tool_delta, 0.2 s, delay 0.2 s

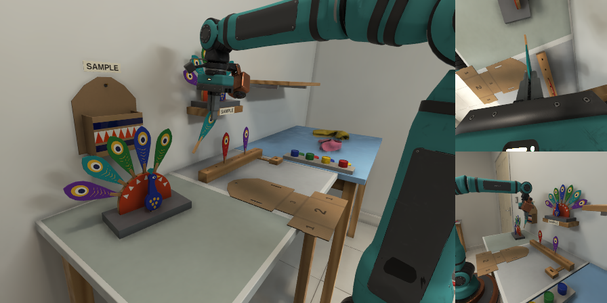R -42 112 734, -4 100 -2, -73 -2 68, 3. Camera 1150, 1 29 96, 100 -4 0

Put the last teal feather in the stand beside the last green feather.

R581497531502512502497
